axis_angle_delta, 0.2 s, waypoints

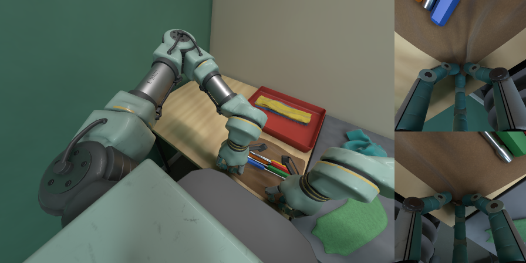R 323 -96 15, 0 0 -100, 26 -97 0, 13, tips 0 -24 147, 11 6 147, -7 3 147. L 323 97 15, 0 0 -100, -26 -96 0, 8, tips 0 15 147, 9 -5 147, -10 -6 147. Base. Camera 84 49 481, 49 41 -77, 64 -77 0

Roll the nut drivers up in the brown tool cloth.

right position: 0.0 0.0 -0.2; rotation: -0.94 0.31 -0.12 0.1; gripper: 0.0; thumb: 0.0 0.0 0.0; index: -0.4 -0.3 0.0; middle: 0.4 -0.2 0.0
left position: 0.0 0.1 -0.2; rotation: 0.88 0.47 0.00 0.2; gripper: 0.0; thumb: 0.0 0.0 0.0; index: -0.5 0.2 0.0; middle: 0.5 0.3 0.0
base: 0.0 0.0 0.0
